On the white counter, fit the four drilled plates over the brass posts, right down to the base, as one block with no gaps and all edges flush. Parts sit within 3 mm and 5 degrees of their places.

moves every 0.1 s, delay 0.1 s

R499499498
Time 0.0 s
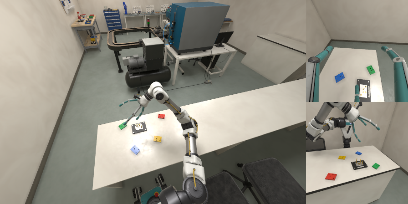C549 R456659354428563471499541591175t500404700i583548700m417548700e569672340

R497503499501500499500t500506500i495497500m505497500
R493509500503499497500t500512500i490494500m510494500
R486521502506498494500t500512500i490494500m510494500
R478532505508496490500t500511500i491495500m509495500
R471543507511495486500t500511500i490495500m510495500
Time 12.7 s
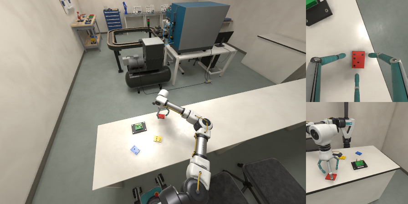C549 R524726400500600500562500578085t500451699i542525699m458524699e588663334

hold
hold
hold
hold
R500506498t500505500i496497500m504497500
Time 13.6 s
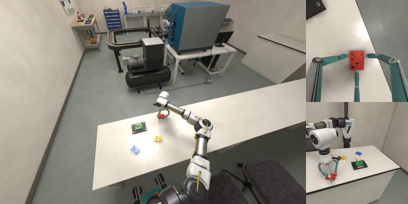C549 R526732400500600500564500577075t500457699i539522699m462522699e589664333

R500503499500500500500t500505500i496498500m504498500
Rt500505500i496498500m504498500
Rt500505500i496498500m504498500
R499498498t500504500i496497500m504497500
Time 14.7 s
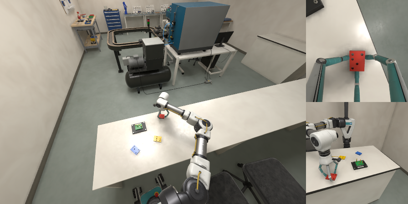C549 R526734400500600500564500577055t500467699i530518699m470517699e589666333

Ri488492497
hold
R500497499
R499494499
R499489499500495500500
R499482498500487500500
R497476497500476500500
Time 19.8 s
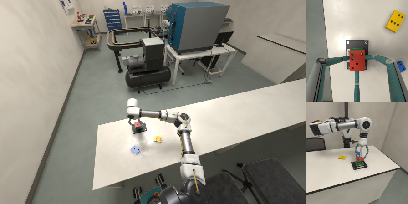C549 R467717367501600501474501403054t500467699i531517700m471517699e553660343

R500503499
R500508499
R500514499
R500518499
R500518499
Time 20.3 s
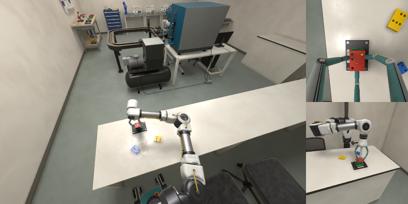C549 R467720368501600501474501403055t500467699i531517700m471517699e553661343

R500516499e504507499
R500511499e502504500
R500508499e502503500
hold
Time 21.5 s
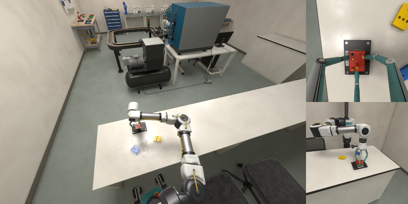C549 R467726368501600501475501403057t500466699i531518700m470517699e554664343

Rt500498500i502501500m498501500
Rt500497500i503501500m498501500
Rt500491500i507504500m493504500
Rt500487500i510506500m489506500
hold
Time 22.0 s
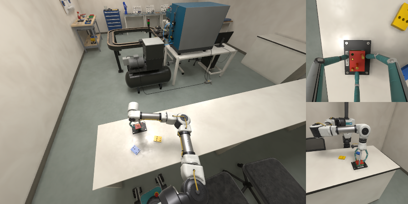C549 R467726368501600501474501403070t500459699i537521700m465521699e554664343

hold
Rm498501500
hold
R499494498
R499485498
R499472498
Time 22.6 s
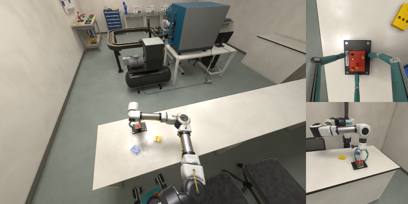C549 R467726368501600501474501403085t500451699i543524700m457525699e554664343

R499459496
R498457484500504501500e500478500
R498464466500509500500e504472499
R497477448500517500500e509473498
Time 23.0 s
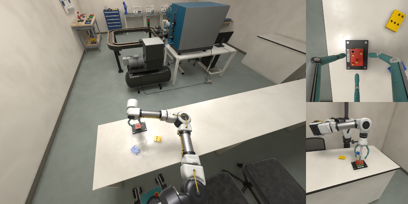C549 R467715366501600501474501404086t500451699i543524700m457525699e553658343

R497490437500524500500
R497501432499530501500
R497509431499532501500
R497518434499533501500
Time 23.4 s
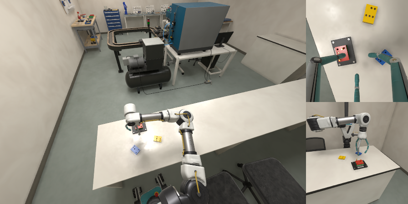C549 R465710348501600502451502413086t500451699i543524700m457525699e555652343

R497528439499533500500
R497534446498533500500e494514501
R497534455498531500500
R498528465499527500500
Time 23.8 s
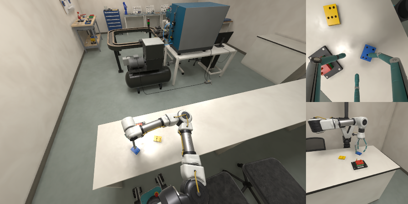C549 R464719327500600501422501438086t500451699i543524700m457525699e553655343

R499521475500521500500
R499513484500514501500
R499506492
hold
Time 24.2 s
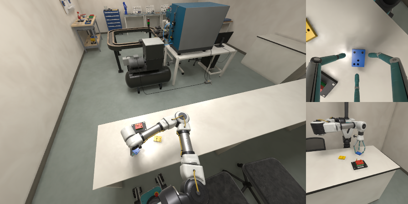C549 R464727318500600501408501461086t500451699i543524700m457525699e551659343

R500500498
hold
hold
R500507499499500499500t500505500i495498500m504498500
R499514499
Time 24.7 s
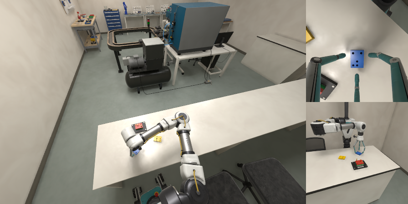C549 R464728317499600500407500463086t500451699i543524700m457525699e551659343

R499518499t500505500m504498500
R499515499t500505500i496497500m504497500
Rt500505500i496497500m504497500
Rt500505500i496497500m504497500
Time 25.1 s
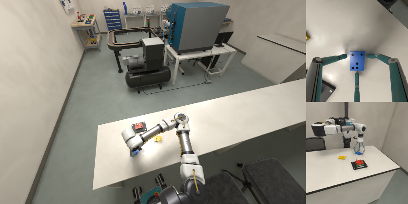C549 R464733317501600499407500463074t500457699i538522700m462522700e551662343

R500501499t500505500i495498500m505498500
Rt500504500i495498500m505498500
Rt500504500i495498500m505498500
Rt500504500i496497500m504497500
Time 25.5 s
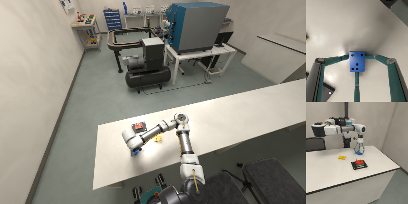C549 R464734317500600499407500463061t500464699i532519700m467519700e551663343

Rt500504500i496497500m504497500
Rt500502500i496497499m504498499
Rt500506499i491494498m509495498
Rt500510498i487492497m513493497
Ri487493497
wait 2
R499492499i488492497
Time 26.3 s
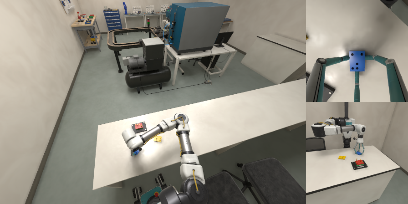C549 R464734317500600499407500463055t500467699i529517700m470517699e551663343

R499484500500499500500
R499471504501494500500
R500462512500488500500
R501457529500479500500
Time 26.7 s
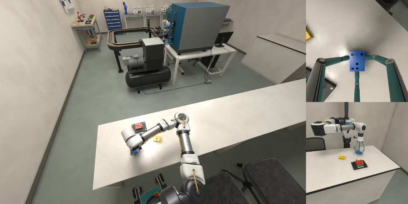C549 R464728318500600500408500460055t500467699i529517700m471517699e551661343

R502457546500473499500
R503462561500469499500e512482499
R503468568500468499500e510487499
R504479572500467500500e508493499
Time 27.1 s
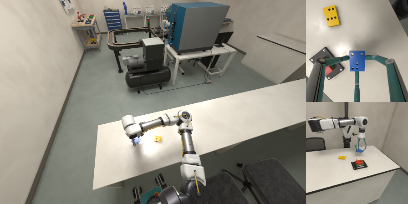C549 R465715334501600499425500434055t500467699i529517700m471517699e554654343

R504489573501467500500
R504498567501469500500
R503504556501471500500
R501506541501477500500
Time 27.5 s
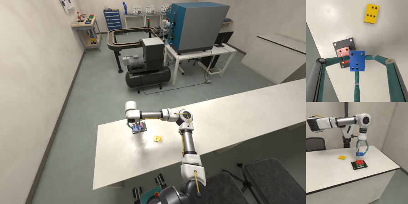C549 R466712358501600499454499411055t500467699i529517700m471517699e555653343

R501506527501483500500
R500503514502490500500
R500501505
hold
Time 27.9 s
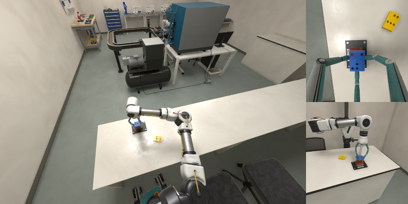C549 R467714368501600500472500404055t500467699i529517700m471517699e553655343

hold
hold
R499501499
R499503499
R499503499
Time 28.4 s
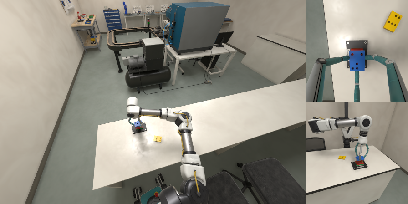C549 R467714368501600500473501404055t500467699i529517700m471517699e554655343

R499503499
R499502499
R499502498
R500502498
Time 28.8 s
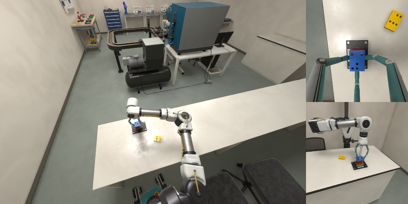C549 R467715368501600500473501404055t500467699i529517700m471517699e554656343

R500503498
hold
hold
hold
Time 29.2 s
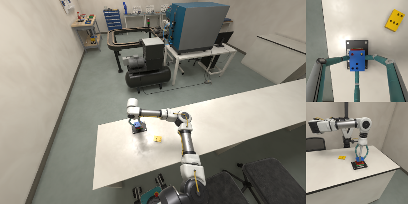C549 R467717368501600500473501404055t500467699i529517700m471517699e554656343

hold
R500504499499500500500
R500510499
R499514499
R499515499
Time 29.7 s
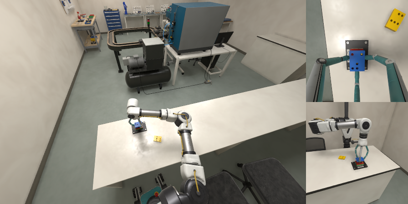C549 R467718368501600500473500404055t500467699i529517700m471517699e554657343

R499512499
R500509498
hold
hold
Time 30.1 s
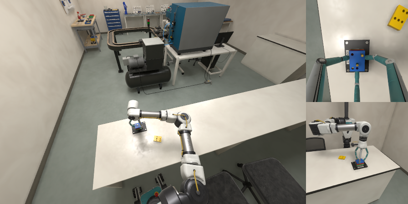C549 R467723368501600499473500404055t500467699i529517700m471517699e554660343

R499499499
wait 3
Rt500504499i494496499m505497499
Rt500500501i500500501m500500501
Rt500499500i501500500m499500500
Rt500499500i501501500m499501500
Rt500498499i502501499m498501499
Rt500497500m498501500
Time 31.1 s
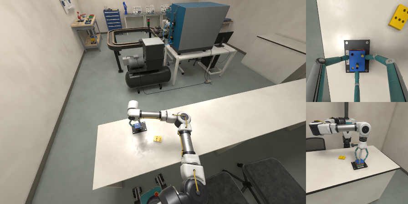C549 R466724368501600499473500404059t500465699i531519700m469518699e554660343

Rt500492500i507504500m493504500
Rt500487500i511506500m489506500
hold
Rt500494500
hold
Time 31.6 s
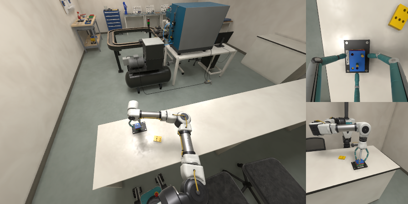C549 R466724368501600499473500404083t500452699i541524700m459524699e554660343

hold
R500494498
R500485498e500491500
R502473497500501499500e501485500
R507462495500503499500e505480499
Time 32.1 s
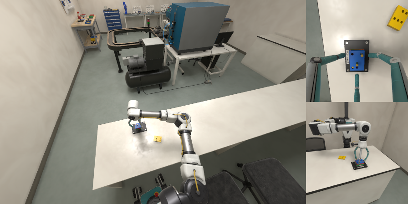C549 R467721368501600499473500404086t500450699i543525700m457525699e554659343

R518462488500506500500
R535472478500509500500
R548486469500511500500
R556496465500512500500
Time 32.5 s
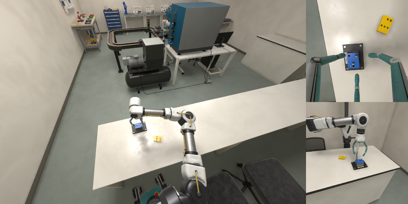C549 R474710364501600500466500406086t500450699i543525700m457525699e560653342

R557503464500512500500
R557509464500512500500e561505482
R554518465499512500500
R550528468499512500500
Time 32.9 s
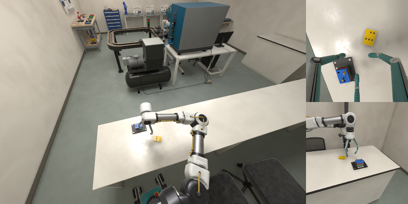C549 R493712352500600501453501412086t500450699i543525700m457525699e580654338

R544534471499512500500
R537534476499512499500
R528528481500510500500
R519520486500507500500
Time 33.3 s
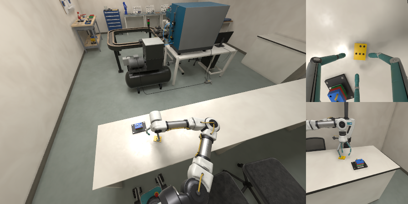C549 R507723343500600500441500420086t500450699i543525700m457525699e596659330

R511512491500504500500
hold
hold
hold
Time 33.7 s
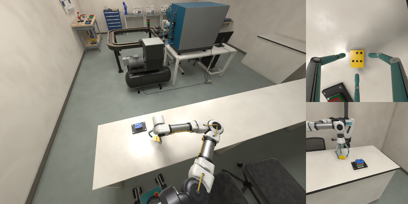C549 R511727340500600500437500423086t500450699i543525700m457525699e602661327

hold
R500507499500501500500t500505500i496497500m504497500
R500514499
R500518498t500505500i496498500m504498500
R500515498t500505500i496498500m504498500
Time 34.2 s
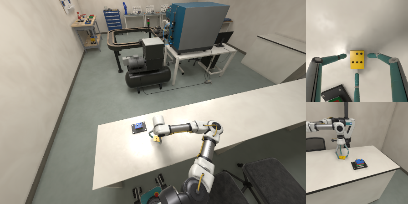C549 R512730340500600500436500423078t500455699i539522700m461522699e602662326

R500509498t500505500i496498500m504498500
Rt500505500i496497500m504498500
Rt500505500i496497500m504498500
Rt500505500i496498500m504498500
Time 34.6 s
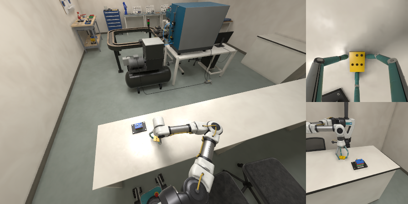C549 R512734340500600500436500423067t500461699i535520700m465520699e602664326

Rt500505500i495498500m504498500
Rt500505500i495498500m504498500
Rt500505500i495497500m504497500
Rt500502499i497498499m503498499
Rt500506499i491495498m509495498
Rt500509498i487492497m513493497
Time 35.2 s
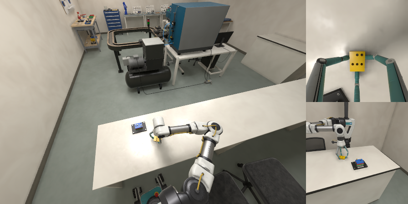C549 R512734340500600500436500423057t500466699i530518700m469518699e602664326

hold
Rt500509498
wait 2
R499492499i488492497
R498484499500499500500
R494471502500497500500e495486503
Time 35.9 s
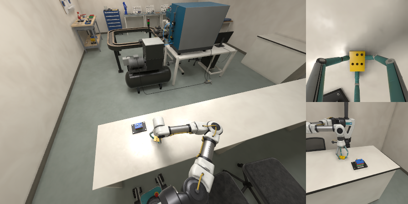C549 R512733340500600500436500423055t500467699i530518700m470518699e602664326

R487462507500494499500
R471457517500490499500
R455458526500488499500
R442462533500486500500
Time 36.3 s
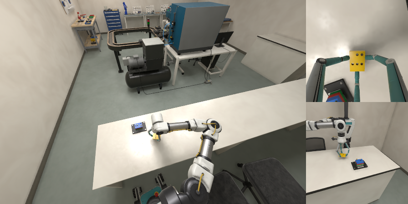C549 R508723343500600500441500420055t500467699i530517700m470518699e597659330

R436469536500485500500e436486526
R433478537500484500500e434488522
R433489538500485500500
R439497535500486500500
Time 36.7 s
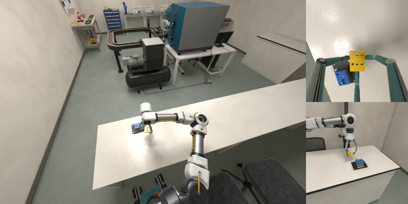C549 R488712355501600499455499411055t500467699i530517700m470518699e576654339

R449503530501487500500
R463506521501489501500
R475506514501492501500
R487504507
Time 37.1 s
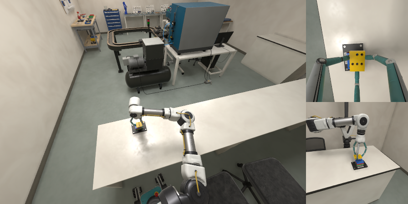C549 R470712366501600498470499405055t500467699i530517700m470518699e557654343

hold
hold
hold
R499502499501500501500
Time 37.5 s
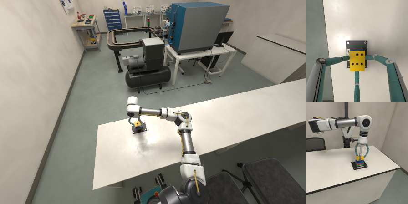C549 R467714368501600498474499404055t500467699i530517700m470518699e554655343

R499504499
R499505499
R500503499501500500500
R500502498
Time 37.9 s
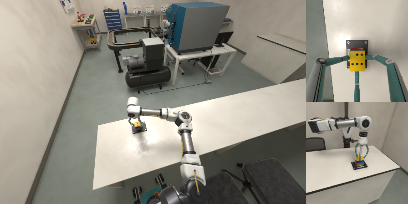C549 R467715368500600499474499404055t500467699i530517700m470518699e554656343

R500502498
R500503498
R499503499
R499502499
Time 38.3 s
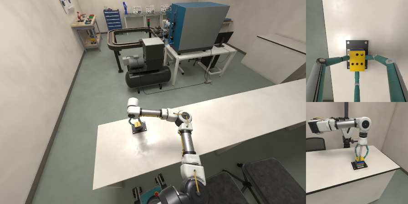C549 R467716368500600500474500404055t500467699i530517700m470518699e554656343

hold
hold
hold
R500501498i489491497m511493498
R500504498
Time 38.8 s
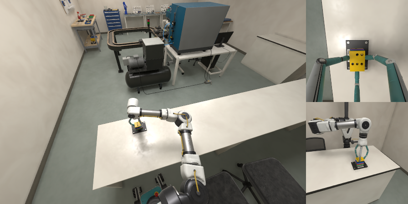C549 R467717368500600500474500404055t500467699i530517700m470518699e554657343

R500507498
R500508499
R499506499
R499504499
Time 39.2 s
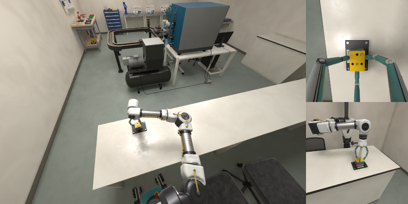C549 R467720368500600500474500404055t500467699i530517699m470517699e554658343

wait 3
Rt500504499i494496499m505497499
Rt500501500i499500500m500500501
Rt500499500i501501500m499501500
Rt500499500i501501500m499501500
Rt500498500i502501500m498501500
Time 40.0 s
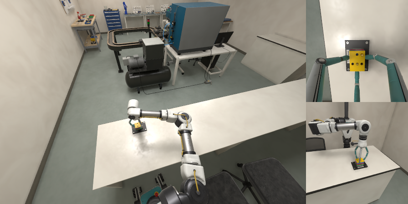C549 R467721368500600500474500404059t500465699i532518700m469518700e554659343

Rt500497500i502501500m498501500
Rt500491500i507504500m493504500
Rt500486500i511506500m489506500
Rt500486501i512507500m488507500
hold
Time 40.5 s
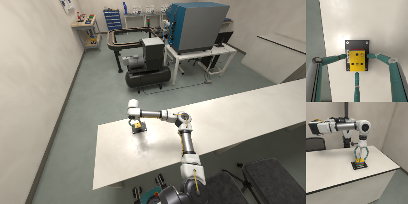C549 R467721368500600500474500404081t500453699i540523700m460524700e554659343

Rt500496500
hold
R500493499
R500481499
R500470498502500501500e502485500
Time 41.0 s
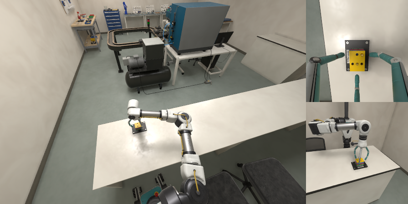C549 R467720368500600500474500404093t500447699i546526700m454527700e554659343

R500462497505500503500e508482499
R501462496509500506500e517484498
R502464495513500509500
R503468494516500511500
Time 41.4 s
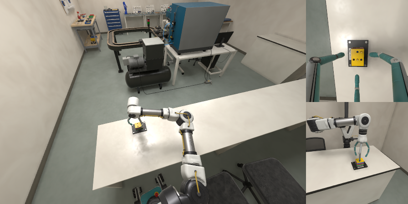C549 R467709368497600505474504404093t500447699i546526700m454527700e557653342

R503469494517500512500
R504470493518500512500
R504470492518500512500
R504473491517500512500
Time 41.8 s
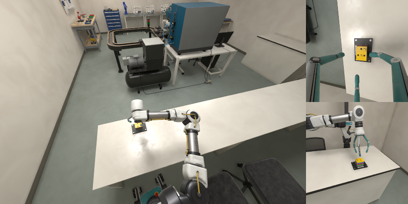C549 R467699368484596524472519406093t500447699i546526700m454527700e567651341

R504476491516500512500
R503482492514500510500
R502486493511500508500
R501491495507500505500
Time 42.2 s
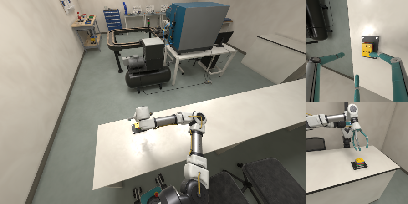C549 R467690367472586542468533411093t500447699i546526700m454527700e576651339

hold
hold
hold
hold
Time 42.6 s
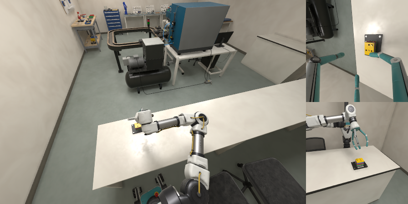C549 R468688366468582547467537413093t500447699i546526700m454527700e578652338

hold
hold
hold
hold
